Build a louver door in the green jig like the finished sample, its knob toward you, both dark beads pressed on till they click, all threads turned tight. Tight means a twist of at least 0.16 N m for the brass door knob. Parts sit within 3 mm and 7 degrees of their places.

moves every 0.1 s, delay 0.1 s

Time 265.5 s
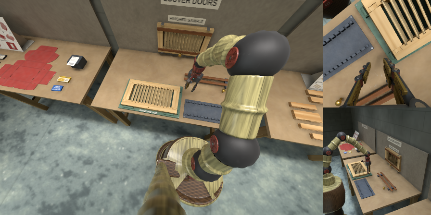C566 R556688378500600499427500569042e550546301 E511566

R534497518501519499500
R534497518500518499500
R533497518500518499500
R533497518501518499500
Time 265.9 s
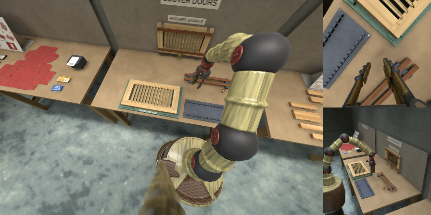C566 R571687387500600499449500586042e557550306 E511566

R534497518501518500500
R534497517500518500500
R534497518500519499500
R534497518501519499500
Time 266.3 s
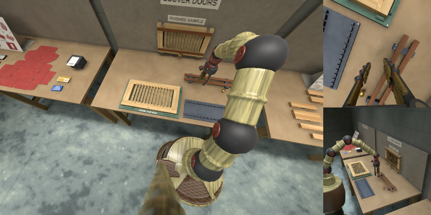C566 R585686395499600499475501597042e564555311 E511566

R533497517501518500500
R533497517501518500500
R532499517500517499500
R529502516500516499500
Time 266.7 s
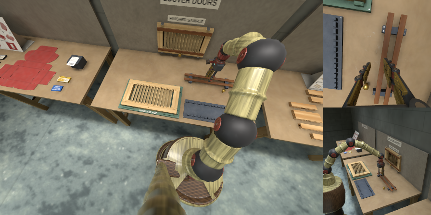C566 R599686403499600500503500600042e571561317 E511566

R520510511501511499500
R511518505501506500500
R503515501501503500500
R500507500
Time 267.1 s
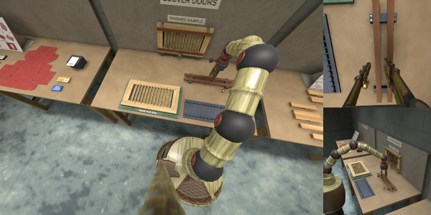C566 R607692408499600499518501598042e576568321 E511566

hold
hold
hold
R500499499
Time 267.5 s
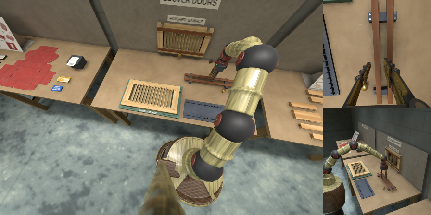C566 R607693408500600500518500598042e576569322 E511566

hold
hold
hold
R499498498
hold
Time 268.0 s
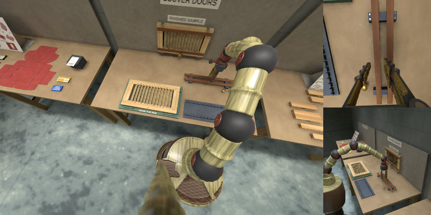C566 R607693408500600500518500598042e576569322 E511566

hold
hold
R499501499
R499506500
R499514500
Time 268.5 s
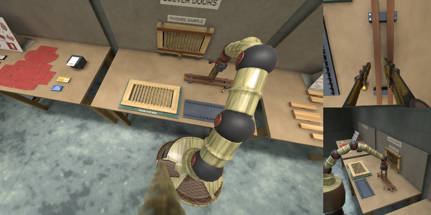C566 R606694408500600500518500598042e576569322 E511566

R499520500
R500521500500500499500
R500518499500500499460
R499511499500500500460
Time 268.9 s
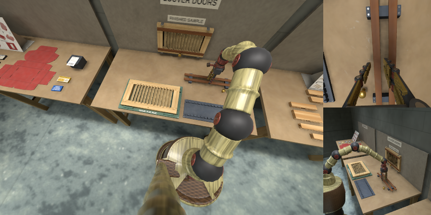C566 R606703408500600500518500598042e577574325 E511566

R499505498500500500460
hold
hold
R500498499500500500460
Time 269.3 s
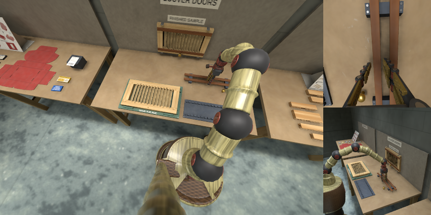C566 R606705408500600500518500598036e577576326 E511566

hold
hold
hold
hold
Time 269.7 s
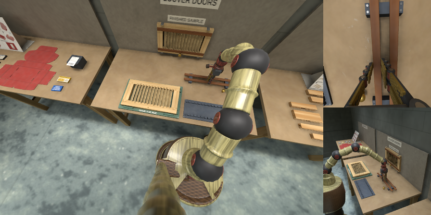C566 R606705408500600499518501598025e577576326 E511566

hold
hold
R500495499
R499490499
R499478499
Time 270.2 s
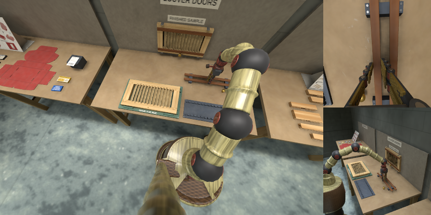C566 R606705408500600499518501598025e577576326 E511566

R496468498
R483465497
R467471495
R454483495
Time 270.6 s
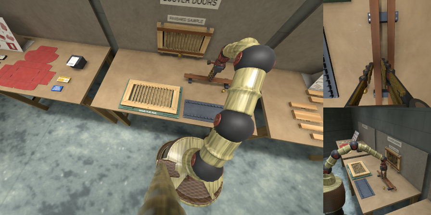C566 R603694408500600500518500598025e574569322 E511566

R448493495
R446498494
R446498493
R446497493
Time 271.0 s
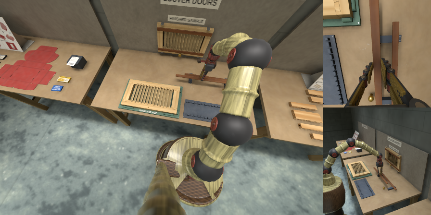C566 R582690406501600500518500598025e563562319 E511566

R447496492
R447497492
R447497493
R447497494
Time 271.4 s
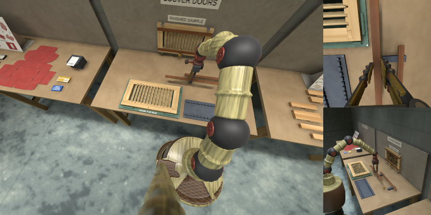C566 R559689403501600500518500598025e552559317 E511566

R447497494
R447497493
R447497492
R447497493
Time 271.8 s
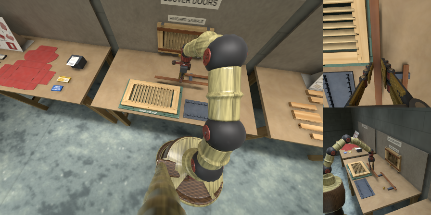C566 R535689400501600500518500598025e541557315 E511566

R447497493
R447497493
R447497493
R447497493
